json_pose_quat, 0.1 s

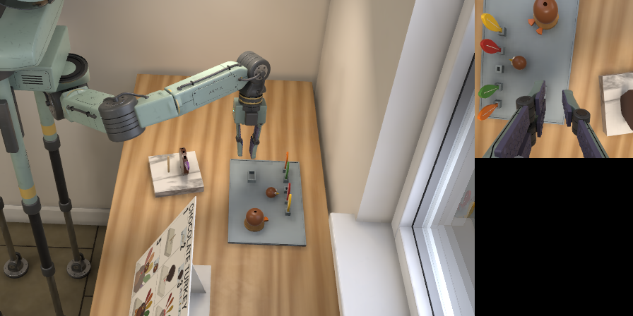R 737 -136 143, -1 -22 -98, -99 -11 3, 22. Base. Camera 669 -1458 1377, 2 72 -69, 100 1 5
{"arm": {"position": [0.737, -0.136, 0.143], "rotation": [0.084, 0.741, -0.662, 0.068], "gripper": 0.022}, "base": [0.000, 0.000, 0.000]}

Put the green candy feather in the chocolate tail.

{"arm": {"position": [0.788, -0.120, 0.137], "rotation": [0.137, 0.719, -0.668, 0.134]}}
